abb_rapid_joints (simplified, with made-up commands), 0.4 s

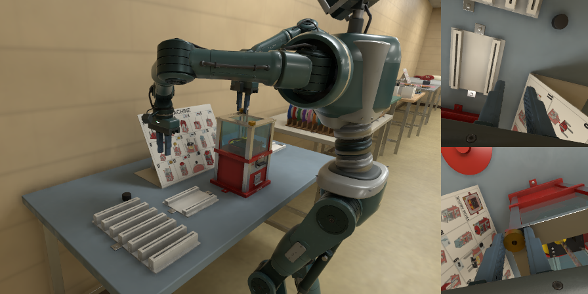R joints 118 21 -122 101 -67 66 162, 438 -79 1013, -1 0 -100, -100 8 1, 26. L joints 93 50 -113 89 93 -68 -52, 496 295 901, 0 -2 -100, 100 0 0, 26. Torso joints 436. Base. Camera -232 909 1255, 58 -74 -33, -77 -63 6
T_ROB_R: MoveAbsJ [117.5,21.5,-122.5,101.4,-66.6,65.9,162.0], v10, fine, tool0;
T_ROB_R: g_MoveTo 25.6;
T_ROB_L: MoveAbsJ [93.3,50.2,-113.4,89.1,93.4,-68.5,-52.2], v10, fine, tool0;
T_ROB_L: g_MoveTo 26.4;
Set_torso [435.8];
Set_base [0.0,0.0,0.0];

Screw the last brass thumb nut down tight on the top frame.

T_ROB_R: MoveAbsJ [117.5,21.4,-122.4,101.4,-66.7,65.9,161.6], v10, fine, tool0;
T_ROB_R: g_MoveTo 40.6;
